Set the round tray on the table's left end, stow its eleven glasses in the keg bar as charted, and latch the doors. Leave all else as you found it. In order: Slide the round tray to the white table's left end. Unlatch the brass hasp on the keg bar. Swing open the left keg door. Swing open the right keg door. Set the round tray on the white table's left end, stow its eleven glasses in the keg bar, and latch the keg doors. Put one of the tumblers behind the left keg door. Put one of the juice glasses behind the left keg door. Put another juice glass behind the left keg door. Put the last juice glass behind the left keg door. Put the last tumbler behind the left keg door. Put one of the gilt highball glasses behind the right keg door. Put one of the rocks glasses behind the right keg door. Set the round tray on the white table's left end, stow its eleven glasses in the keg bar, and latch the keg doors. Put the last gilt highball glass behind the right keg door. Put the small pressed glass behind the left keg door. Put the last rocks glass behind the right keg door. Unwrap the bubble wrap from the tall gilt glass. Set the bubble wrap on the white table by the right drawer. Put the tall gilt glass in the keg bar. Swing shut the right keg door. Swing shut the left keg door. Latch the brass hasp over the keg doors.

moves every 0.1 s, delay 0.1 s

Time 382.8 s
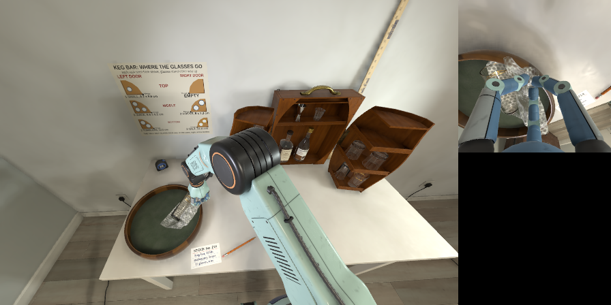C542 R467672352500600500545500411008t500482646i505499644m487505645e507550302 E497543

R509500506
R509500507
R506501505
hold
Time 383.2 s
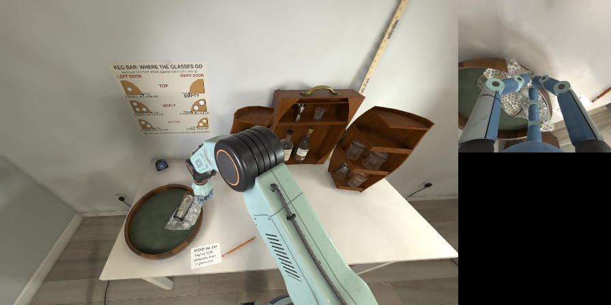C543 R470673354500600500545500411008t500482646i505499644m488505645e509551304 E497543

R500500500
hold
hold
R504497499500502500500
R510494498500506500500
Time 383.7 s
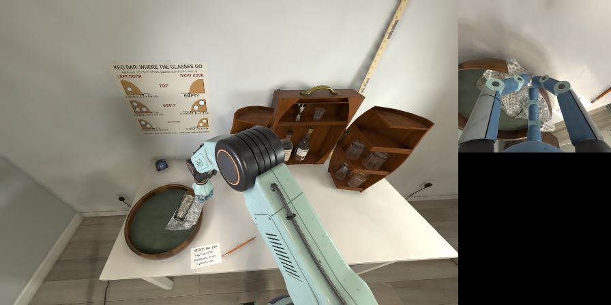C543 R471672354500600500544500410008t500482646i505499644m488505645e509550303 E497543

R513492498500508500500
R514492498500508500500
R514491498500508500500
R513492497500508500500
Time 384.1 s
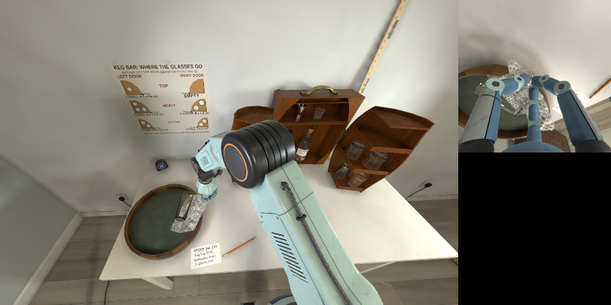C543 R477669353500600500533500406008t500482646i505499644m488505645e513545302 E497543

R513490496500508499500
R513489496499508499500
R513487496499508500500
R513486495500508500500
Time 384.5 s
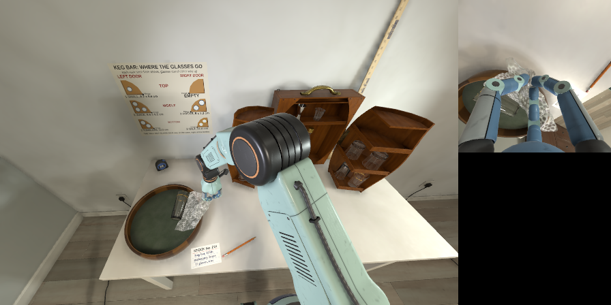C542 R482664351500600500521500402008t500482646i505499644m488505645e517540300 E497543

R512484494500508500500
R511484494500509500500
R511485494500509500500
R512485494500508499500
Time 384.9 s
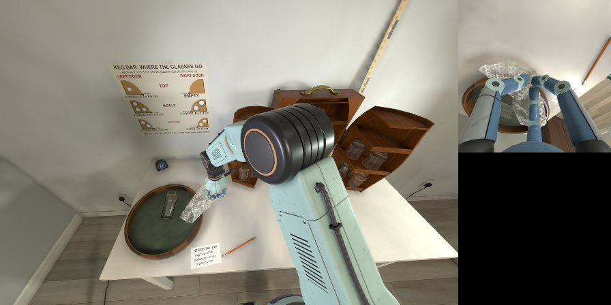C542 R487657349500600501508501400008t500482646i505499644m488505645e521534296 E497543

R513484494499508499500
R513483493499509500500
R515482492500509500500
R517480490500509500500
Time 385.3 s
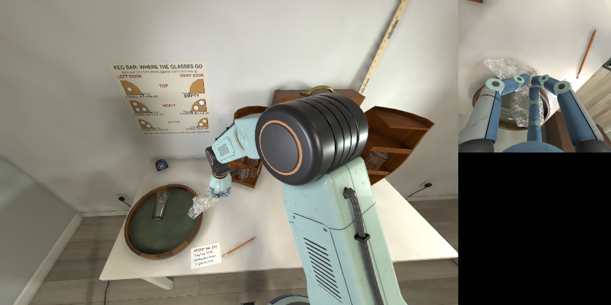C543 R493650345500600500495500400008t500482646i505499644m488506645e526528291 E497543

R518479489500510500500
R519478488500511500500
R519478488499511500500
R519478488499510500500
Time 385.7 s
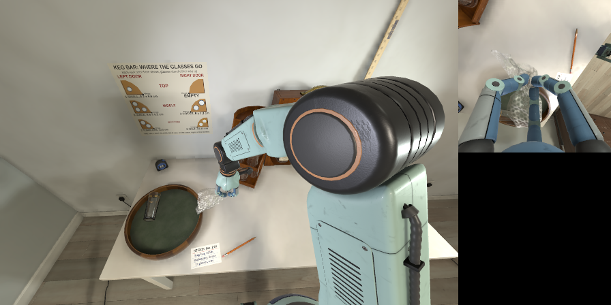C542 R501640340499600500480500402008t500482646i505499644m489506645e533521282 E497543

R513485492500507499500
R505494497
R500499500
R500500500499500500500
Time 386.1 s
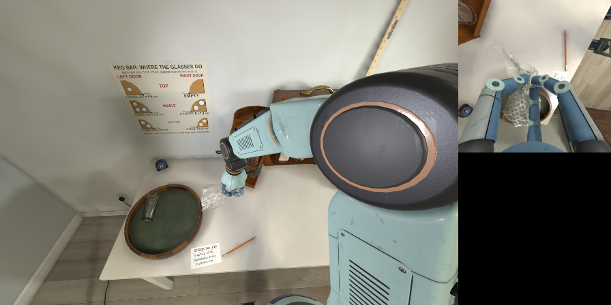C542 R505636338500600500473501404008t500482646i506499644m489506645e536518279 E497543

R500500500
hold
hold
hold
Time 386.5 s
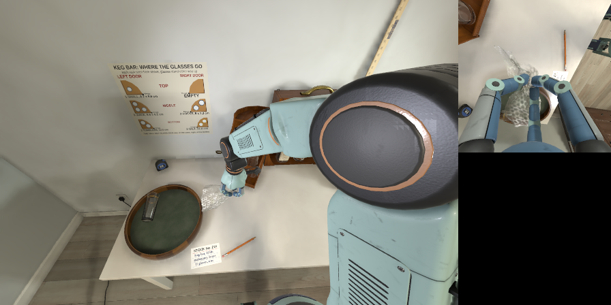C542 R505636338500600500473500404008t500482646i506499644m489506645e536518279 E497543

hold
hold
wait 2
R517497497500518500500
R535494494500535500500
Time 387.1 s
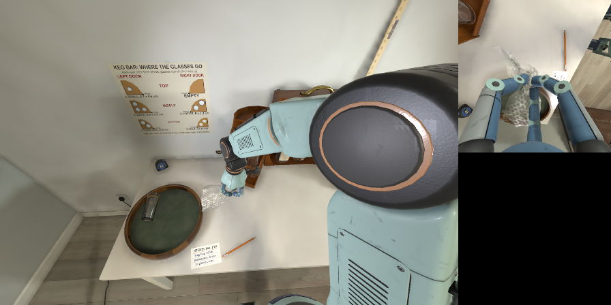C543 R508636338500600500463500407008t500482646i506499644m489506645e537518278 E497543

R542492492500542500500
R541493492500543500500t500515493i481494489m516491490
R540493493500543500500t500517491i478492485m519489487
R540494494499542499500t500520489i475491482m522487484
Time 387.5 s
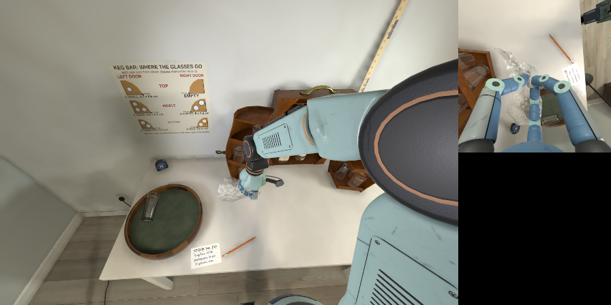C542 R525633334499600500416500446008t500483646i506498645m490506645e545514271 E497543

R542495495499543499500t500522487i472489479m525485481
R542496496500542500500t500525485i470488475m527484478
R542497497500542500500t500526484i468487473m528483476
R541497498499542499500t500523486i471489477m525484480
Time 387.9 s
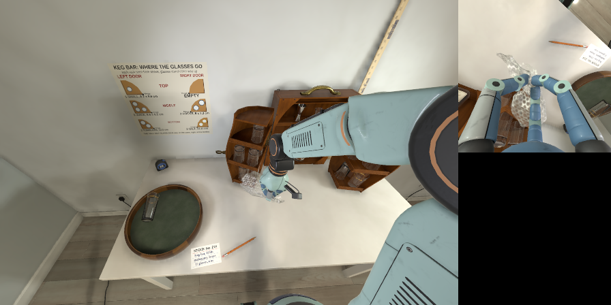C542 R543631333499600500400499507007t500483646i506498644m492507645e550512267 E497543

R542498498499543499500t500522487i472489478m523485481
R541498498500542499500t500523486i471489477m524484480
R541498499500542499500t500526484i468488473m526483477
R542499500500542500500
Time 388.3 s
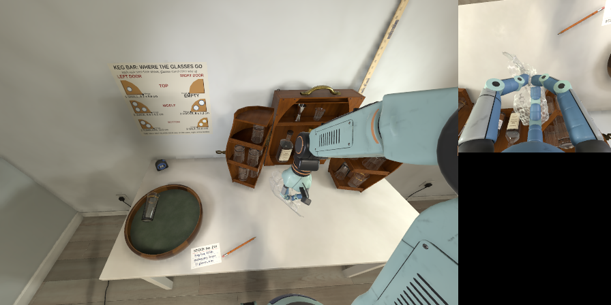C542 R561630332500600500425500566007t500483646i507498645m492507644e554512265 E497543

R541500501500542500500
R541500503499542499500t500521489i473491481m520485484
R542500504499542499500t500517491i477493485m516488488
R541501503500542499500t500515492i480495488m513489490
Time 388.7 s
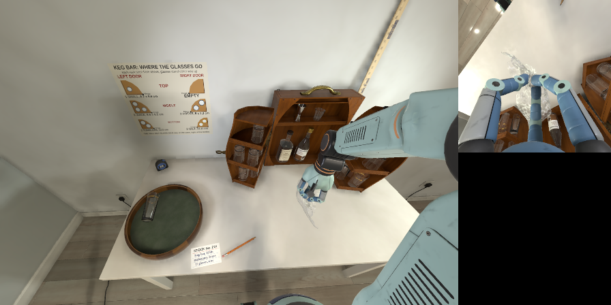C543 R580630333499600500479500598007t500482646i507497645m493507644e558513269 E497543

R541501503500542499500t500514494i481496490m511490492
R541500504500542500500t500513494i482496491m510491493
R542501504500543500500
R542502504500543499500
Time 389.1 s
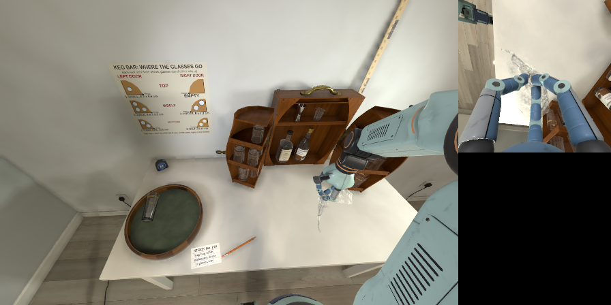C542 R597630334499600500541500591008t500482647i507498645m493507644e565515273 E497543

R542502504500543499500
R542502504500542499500t500516492i479494487m513489490
R541502504500542500500t500519490i476493484m517487487
R542503505500543500500t500517491i477493485m515488489
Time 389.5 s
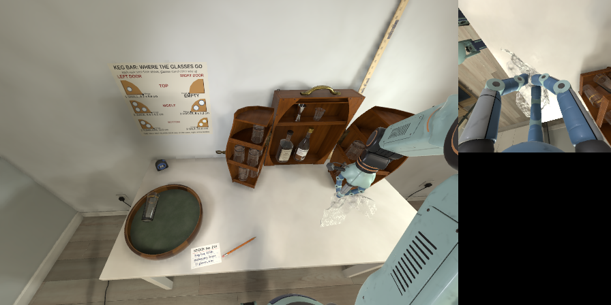C542 R616631336499600500588500548008t500482647i508497645m493507644e574519278 E497543

R541503505500542500500t500518490i475493484m516487488
R541502505500542499500t500521489i472491481m518486485
R540502505500542499500t500524486i470490477m521484482
R540503506500542500500t500526485i467488474m523483479
